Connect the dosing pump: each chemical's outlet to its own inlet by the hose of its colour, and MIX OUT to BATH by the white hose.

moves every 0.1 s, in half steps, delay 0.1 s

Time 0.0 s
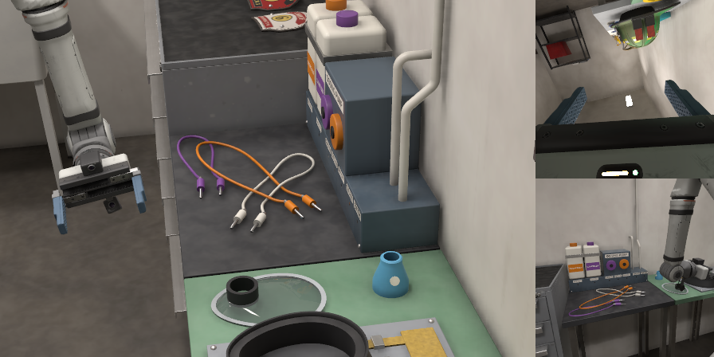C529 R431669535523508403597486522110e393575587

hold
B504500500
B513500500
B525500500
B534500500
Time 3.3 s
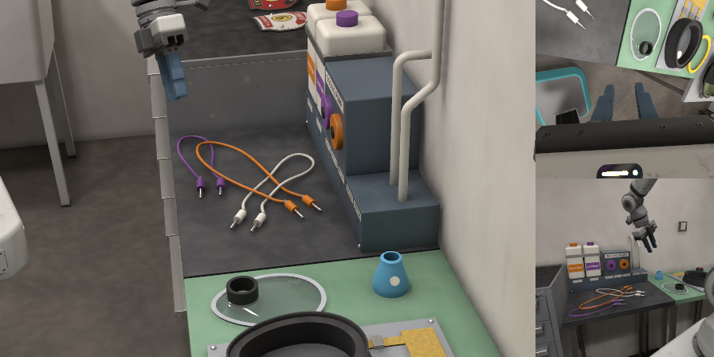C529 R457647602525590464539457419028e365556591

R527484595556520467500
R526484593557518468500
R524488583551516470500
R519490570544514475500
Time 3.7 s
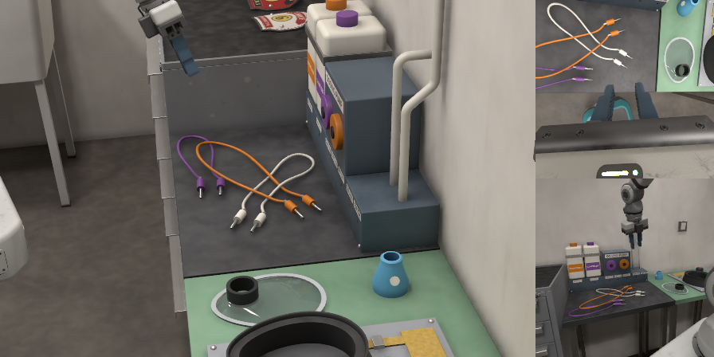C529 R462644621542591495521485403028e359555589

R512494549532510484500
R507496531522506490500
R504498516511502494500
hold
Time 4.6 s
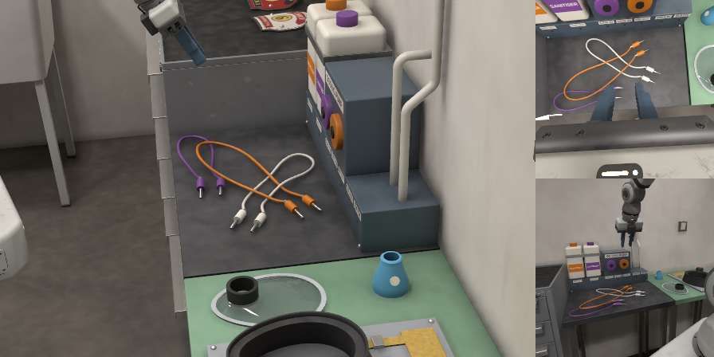C529 R463643628550586508515500401028e357555588

R500532500e500534500
R500544500e500544500
R500554500e503548501
R500556500e505548502
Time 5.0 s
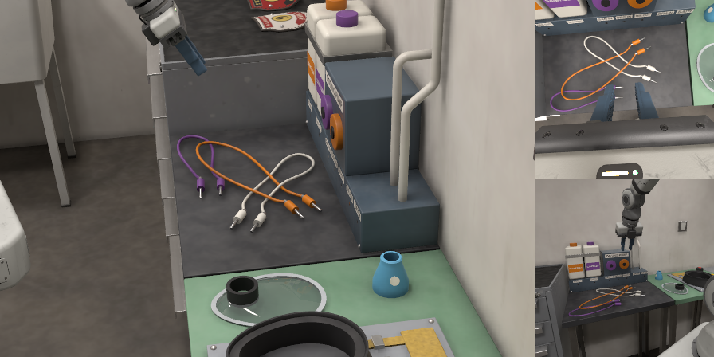C529 R463650628550587508515500401028e357563589

R500550500e503546501
R500546500e500546500
R500546500e500546500
R500544500e500546500
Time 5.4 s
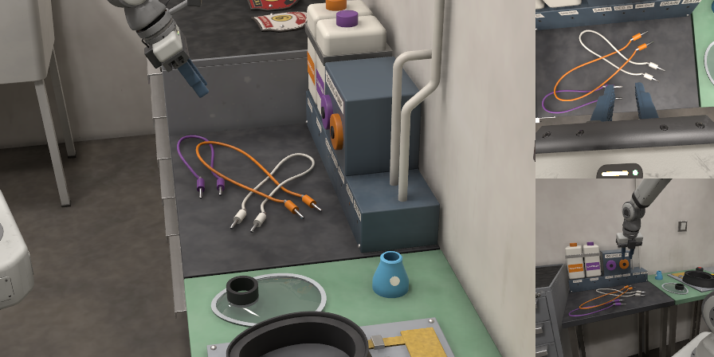C529 R463659628550587508515500401028e358570589

R500544500e500544500
R500542500e500544500
R500544500e500544500
R500544500e500544500
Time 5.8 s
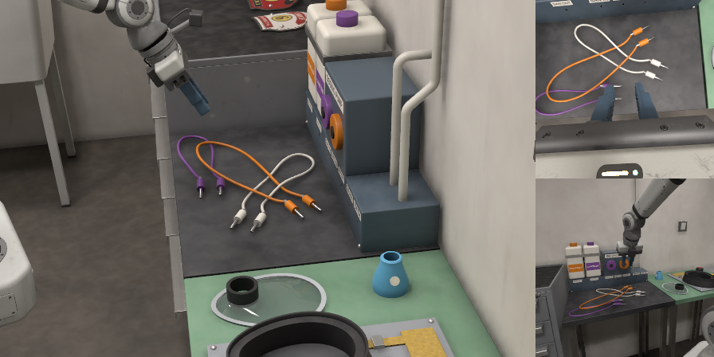C529 R463669628550587508515500401028e358581589

R500544500e500544500
R500542500e500544500
R500542500e500544500
R500536500e497544499
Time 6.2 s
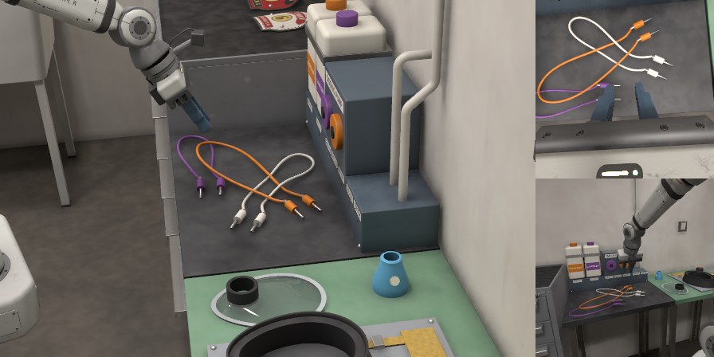C529 R464678628550587508515500401028e358590589

R499526498e495540498
R500512500e495524498
hold
hold
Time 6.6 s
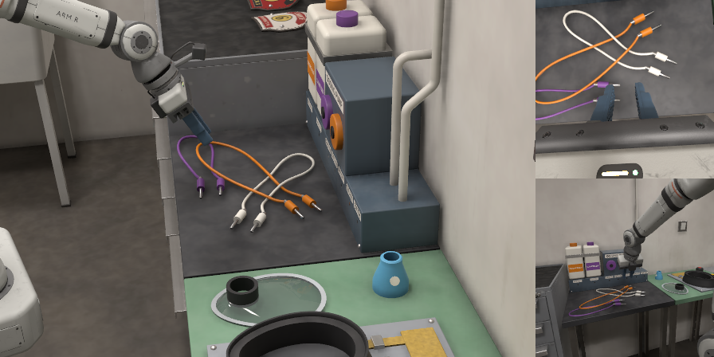C529 R464682628550587508515500401028e357595588

hold
hold
R508504497500508500500
R518508496500516500500
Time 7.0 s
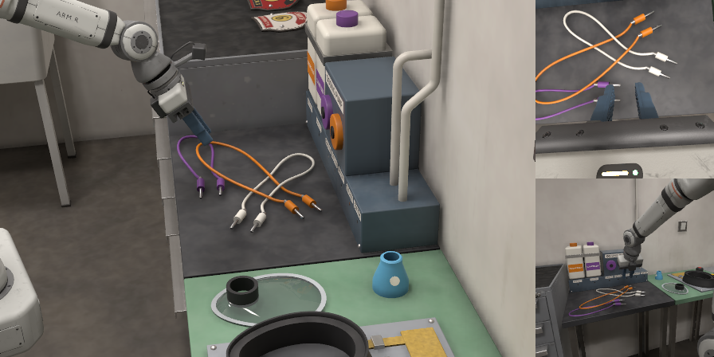C529 R464683628550587507515500401028e357595588

R534516494500530500500
R546522492500544500500
R560528490499558498500
R569532490499566498500
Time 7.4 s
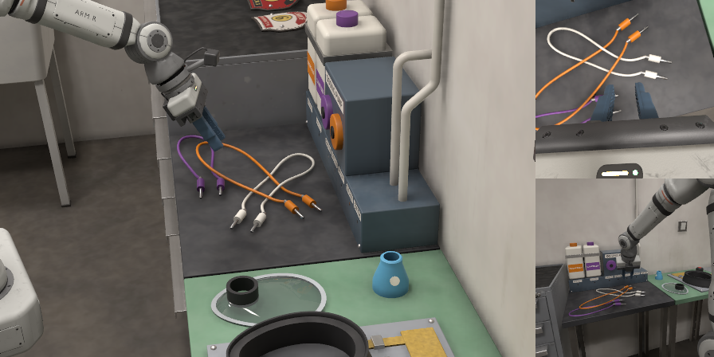C529 R472687627549587493486500401028e368596594

R574534487499570498500
R574534486499572498500
R574534486499570498500
R571534489499568498500
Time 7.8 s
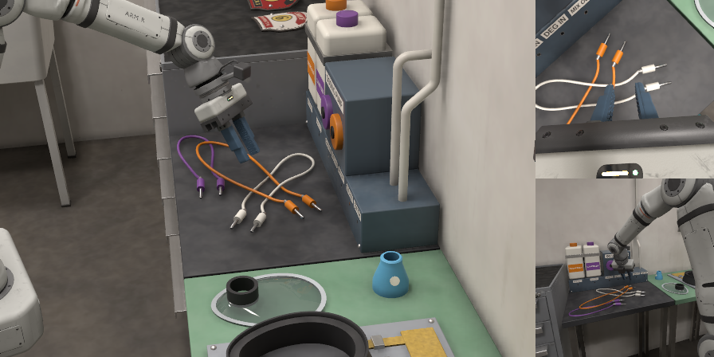C529 R485693625542587473446500416028e383601601

R564532489499564498500
R554526491497556499500
R540518492497540499500
R526512495499524498500
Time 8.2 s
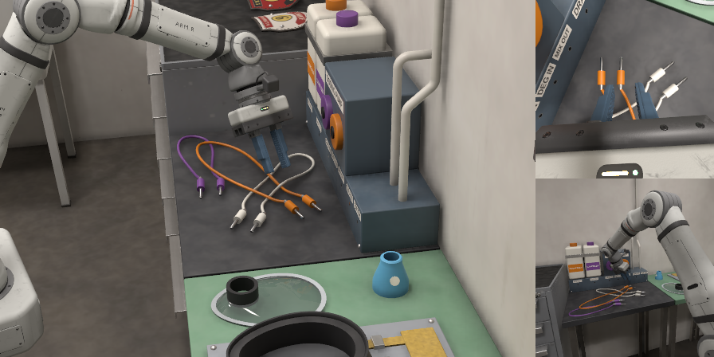C529 R498699623526586456415499447028e405614611

R512506498
R504502499500504500500
hold
R500498500500500500500
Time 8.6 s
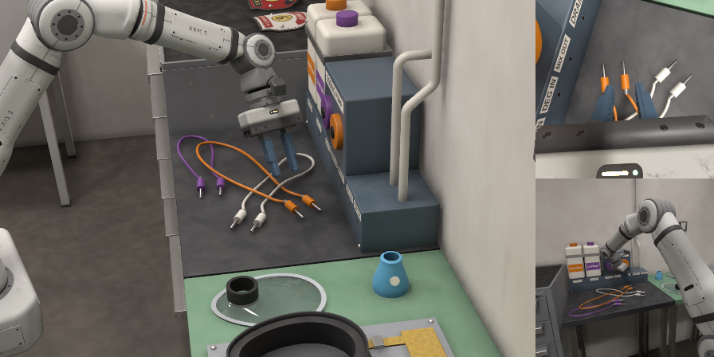C529 R500700622524586455413499451028e407616612

hold
hold
R500506500
R500514500
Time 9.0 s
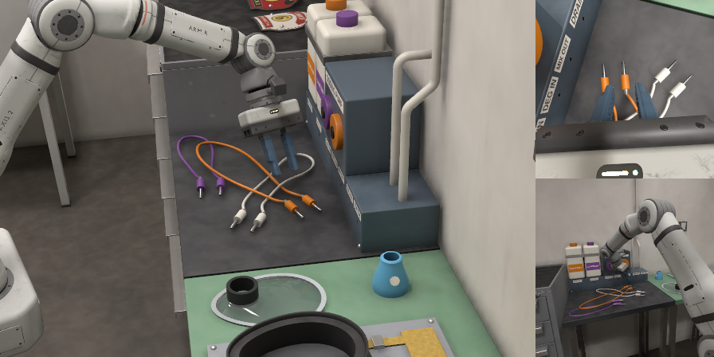C529 R500700622525586455413500451028e407616612

R499526498502498499500
R499536498503498501500
R500544496503498501500
R503546497
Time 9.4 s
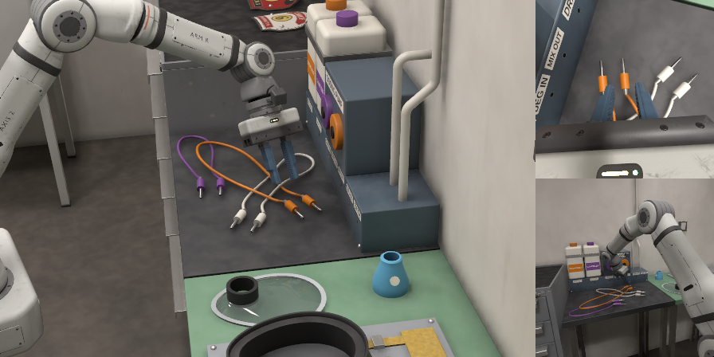C529 R500707622525587457413500450028e409617612

R502542495
R500532496500498500500
R501522497
R501512497
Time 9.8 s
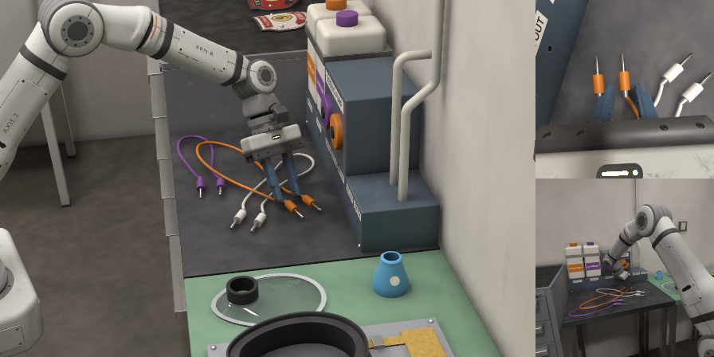C529 R501714621525587457414500449028e411619612

hold
hold
hold
R500500500
R501504497
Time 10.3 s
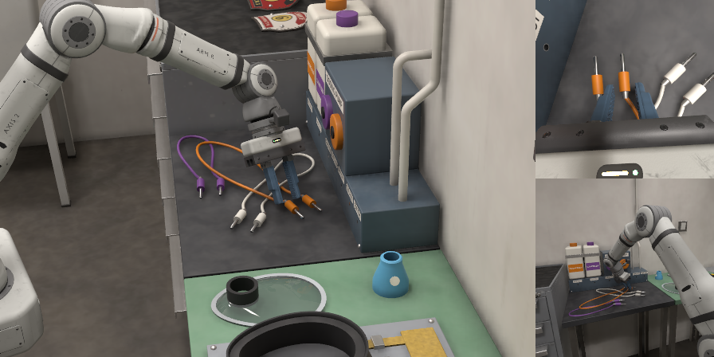C529 R501714621525587457414500449028e412619612

R502506495
R504508492
R505508492
R505510492
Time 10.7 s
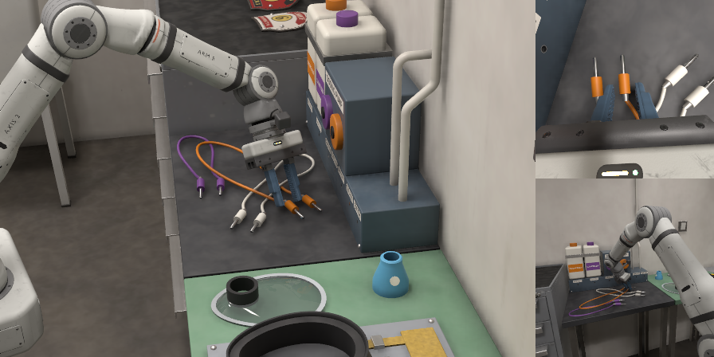C529 R501716620525587457414500449028e412620612

R505508492
R503508490
R503508490
R500500500
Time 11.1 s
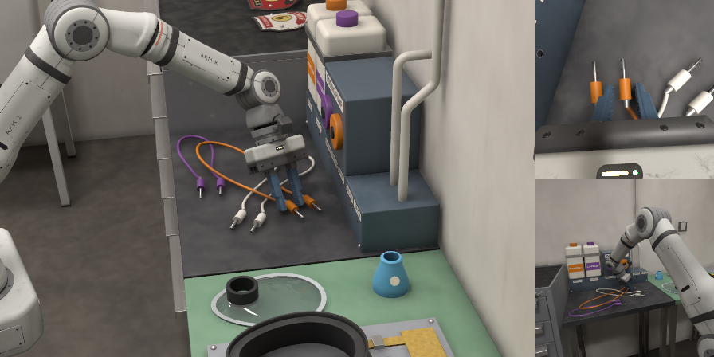C529 R502717618525587457414500449028e413621612

hold
hold
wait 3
R500500500500500500472
hold
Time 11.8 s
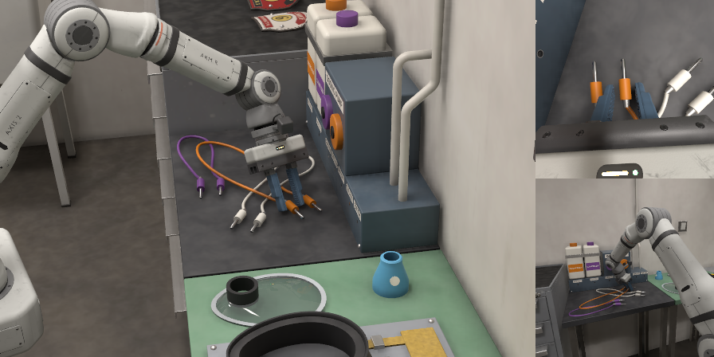C529 R502717619525587457414500449028e413621612

hold
R498500501
hold
hold
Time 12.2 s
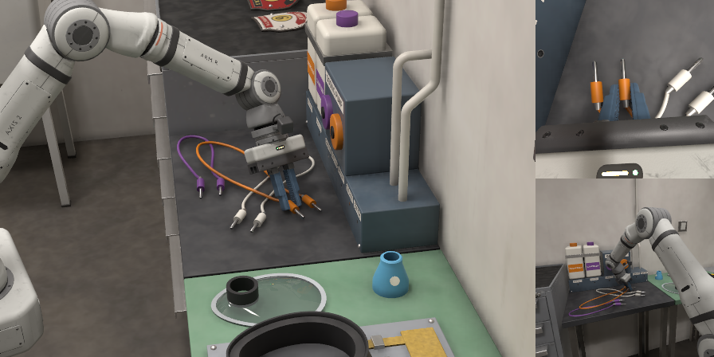C529 R502717619525587457414500449014e413621612

hold
hold
R500492500500496500500
R500482504500492500500
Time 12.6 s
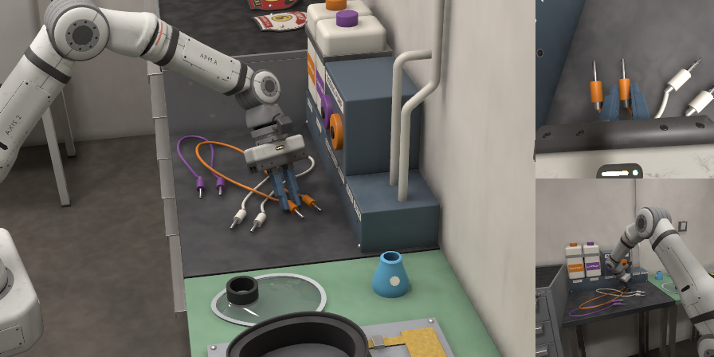C529 R502717619525587457414500449014e413621612

R501462508500484500500
R499448515501476497500
R498442529501468497500
R496446546501464497500
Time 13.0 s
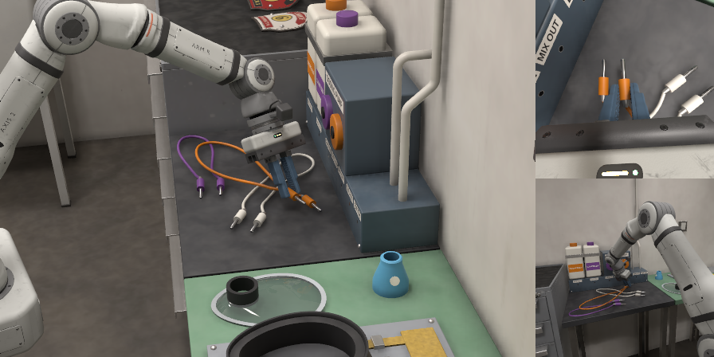C529 R502709621531587461421501439014e409617611

R497460573499462498500
R494474594501462497500
R493484614501460497500
R491492621501460497500
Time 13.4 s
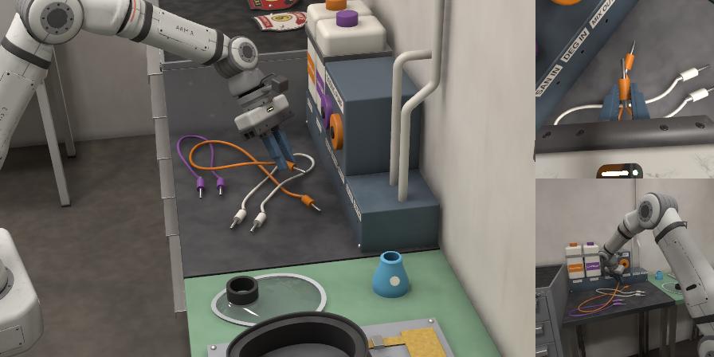C529 R501702639543586472442502418014e402613614

R492496627501458497500
R492498627503458497500
R492494627503460497500
R491496625503460497500
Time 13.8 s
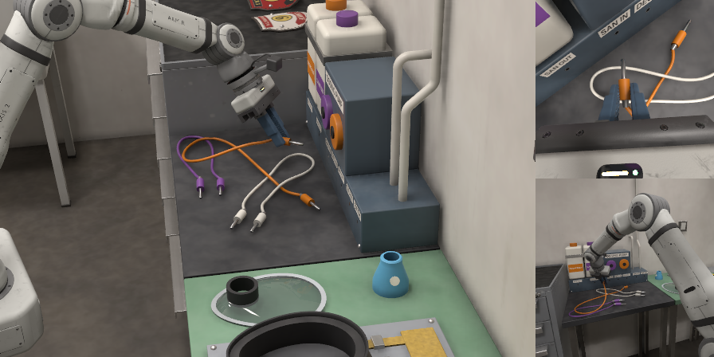C529 R498701664551585486468504405014e400615621

R493496624503460497500
R495498619503460497500
R499506607504462499500
R504514590504464499500
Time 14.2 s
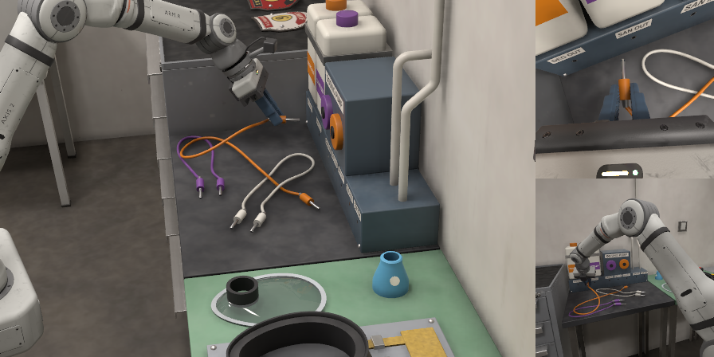C529 R497701688554584502494506400014e400619629

R511522564504468499500
R512524545502474499500
R512522527502484499500
R508512516502490499500
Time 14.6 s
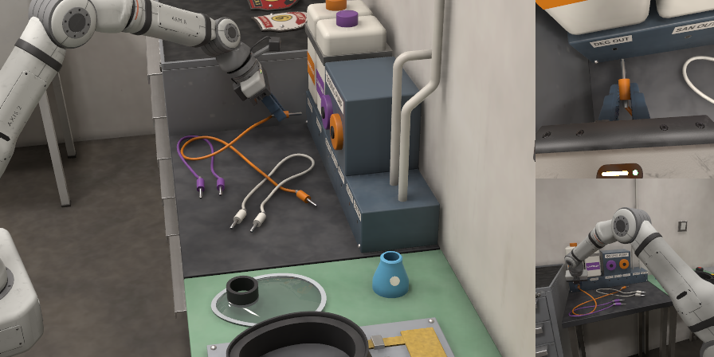C529 R499705698553584512512507401014e403623632

R504506505
R502502499500498500500
hold
hold
hold
